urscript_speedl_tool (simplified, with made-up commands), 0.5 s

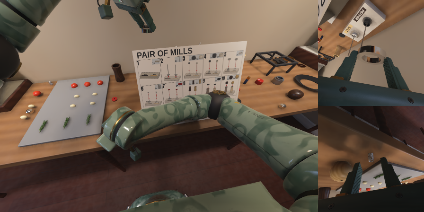R -177 389 188, -50 80 32, -53 1 -85, 37. L -45 125 473, 43 80 43, -71 0 71, 52. Base. Head -9 51. Camera 432, 0 77 63, 100 0 0

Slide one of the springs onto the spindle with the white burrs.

right: speedl(in_tool([-0.014, -0.001, 0.048, 0.00, 0.00, 0.00]), a=5)
right: rq_move(194)
left: speedl(in_tool([0.000, 0.000, 0.000, 0.00, 0.00, 0.00]), a=5)
left: rq_move(157)
set_base([0.000, 0.000, 0.000])
set_head([0.00, 0.00])
